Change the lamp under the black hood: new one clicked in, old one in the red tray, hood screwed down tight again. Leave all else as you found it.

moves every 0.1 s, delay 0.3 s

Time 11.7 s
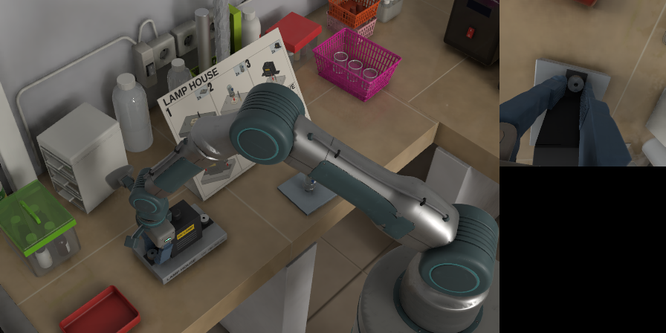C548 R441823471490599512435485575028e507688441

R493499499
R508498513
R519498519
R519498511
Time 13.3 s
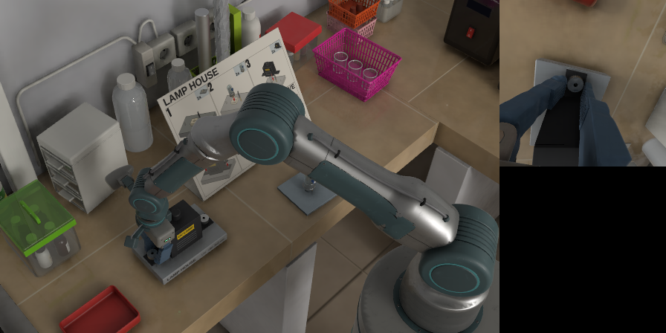C548 R441823471490599511436485575028e507688441

R493499499
R508498512
R520498519
R519498511
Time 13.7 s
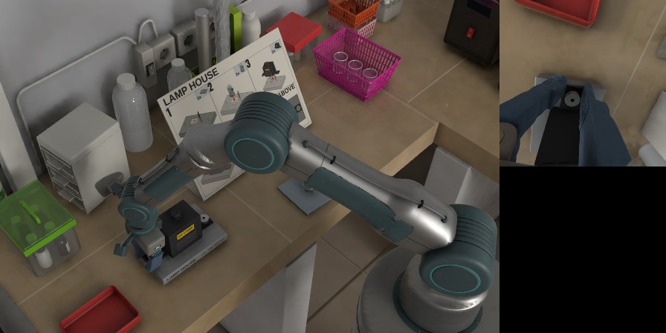C548 R435823466490599512435485575028e505690438

R510498499
R494498486
R483498481
R484499486
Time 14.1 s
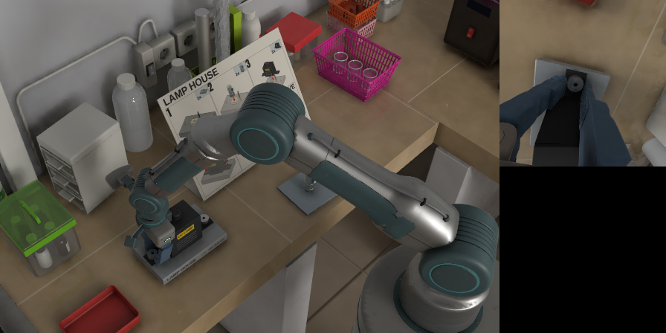C548 R441823471490599511436485575028e507688441

R493499499
R508498513
R519498519
R516498511
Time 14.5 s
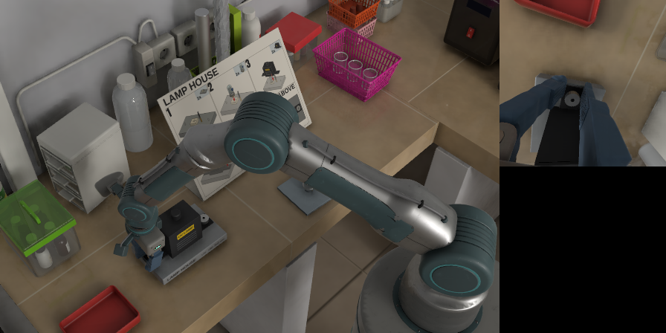C548 R435823466490599512435485575028e505690438

R505498501
R500499497
hold
hold
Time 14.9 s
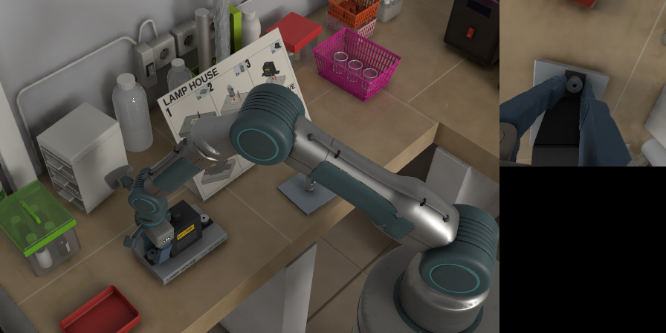C548 R440822471490599511436485575028e507688441

R502498499
hold
hold
hold
R505498499500499500500
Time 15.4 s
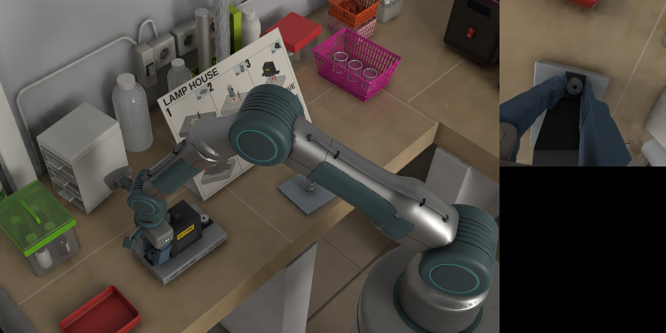C548 R440823471490599512435485575028e507688441

R507498496
R496498488
R486499480
R485499485500499500500
R494499498
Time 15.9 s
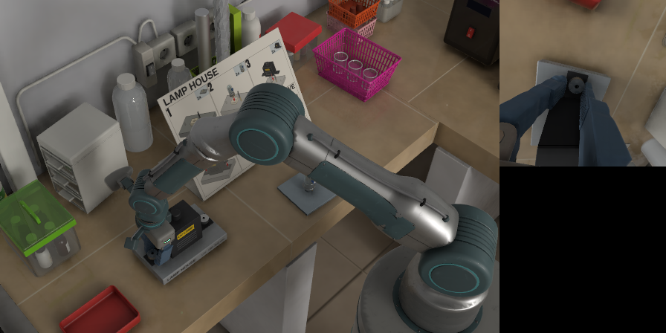C548 R441822470490599512435484574028e507687441

R508499512
R519499519
R519498511
R511498497
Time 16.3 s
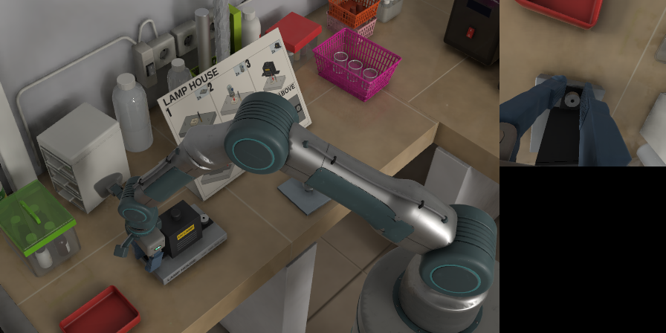C548 R435822466490599512434484574028e505689438

R494498485
R484499479
R485500484
R493500498
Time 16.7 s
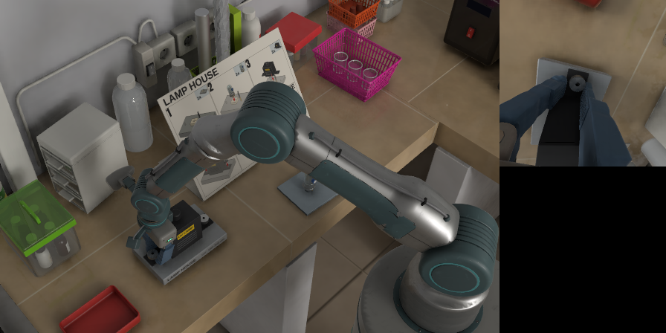C548 R441822471489599512434484574028e507687441

R508499513
R519498519
R519498511
R510499498
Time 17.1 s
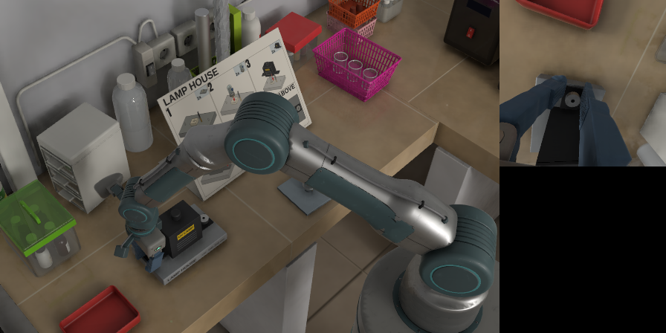C548 R435822466490599512434484574028e505689438

R494498485
R484498480
R485499485
R493499498
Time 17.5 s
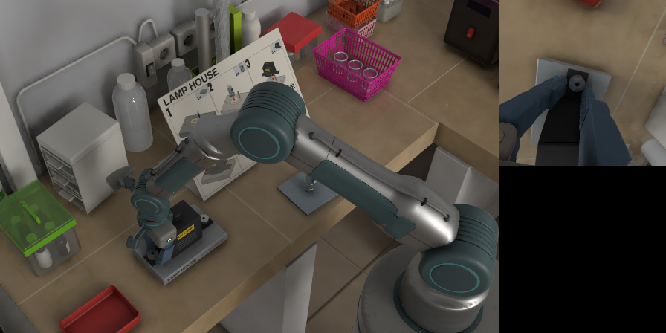C548 R441822470489599512434484574028e507687441

R507499512
R519498519
R519498511
R511498499
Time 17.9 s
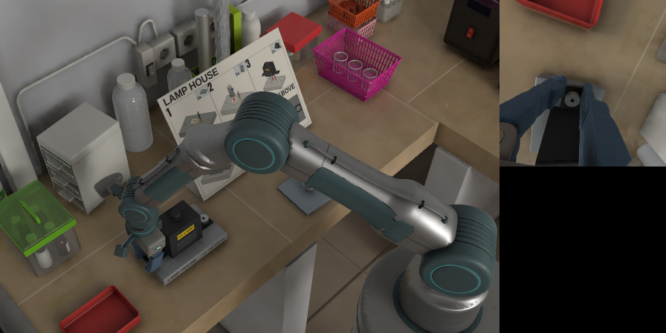C548 R435822466490599512434484574028e505689438

R494499485
R483499480
R485500486
R493499500
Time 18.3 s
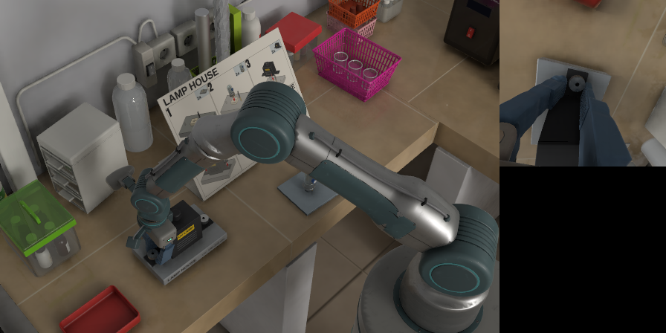C548 R441822470489599512434484574028e507687441

R508499513
R519498519
R516498511
R506498500
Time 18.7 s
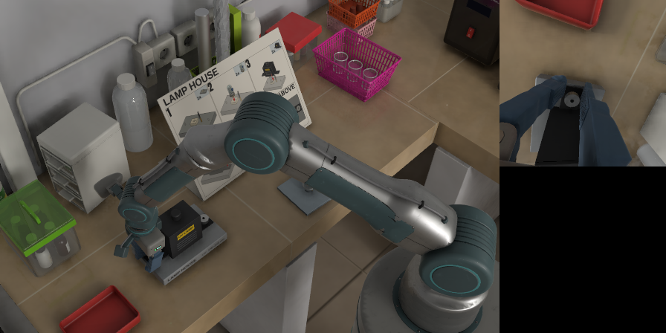C548 R435822466490599512434484574028e505689438

R500499495
hold
hold
R501498500
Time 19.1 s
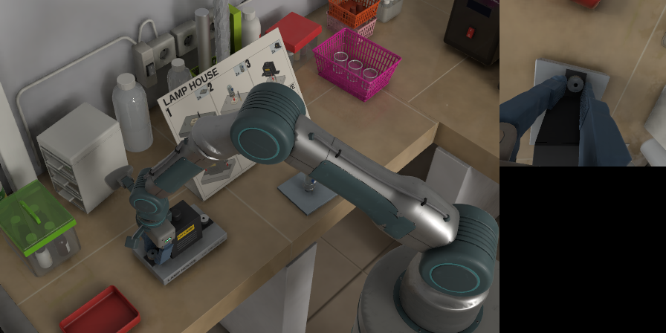C548 R440822471489599512434484574028e507687441

hold
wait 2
R499499497
R498499494500499500472
hold
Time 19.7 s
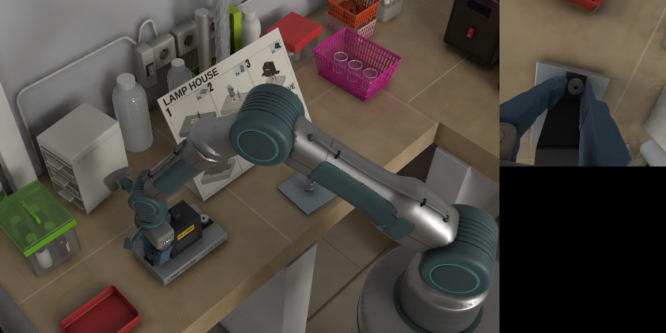C548 R440822470490599512434484574028e507687441

hold
R501498500
hold
R501496500
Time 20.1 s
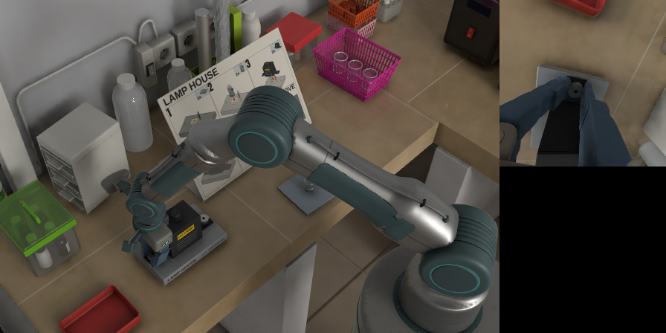C548 R439822468490599512434484573022e506688440

R502495499
R502493499
R502492498
R506492494
R512495488
